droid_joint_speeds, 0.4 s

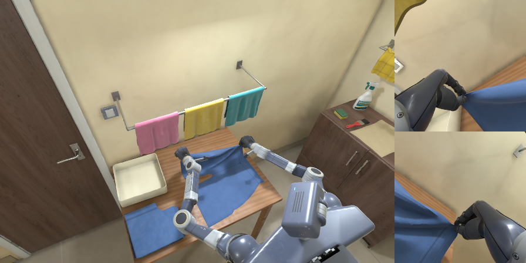R joints 41 67 -83 65 19 -29 53, 748 -260 897, 50 0 -87, 87 0 50, 0, tips 15 42 125, 22 54 127, 3 50 125, -13 47 121, -28 49 110. L joints 24 75 -76 55 23 -38 52, 793 169 961, 50 0 -86, -86 0 -50, 0, tips 16 -36 125, 21 -51 126, 9 -51 126, -12 -47 122, -28 -49 109. Torso joints 530. Base. Camera -105 491 2159, 63 -30 -72, -43 -90 0

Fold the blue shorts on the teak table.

[-0.12, 0.05, 0.01, -0.20, 0.07, 0.09, -0.03, 1.00, 0.000, 0.000, 0.000, 0.000, 0.000, 0.000, 0.000, 0.000, 0.000, 0.000, 0.000, 0.000, 0.000, 0.000, 0.000, -0.10, 0.04, 0.02, -0.22, 0.08, 0.10, -0.08, 1.00, 0.000, 0.000, 0.000, 0.000, 0.000, 0.000, 0.000, 0.000, 0.000, 0.000, 0.000, 0.000, 0.000, 0.000, 0.000, 0.001, -0.036, 0.000, 0.000]
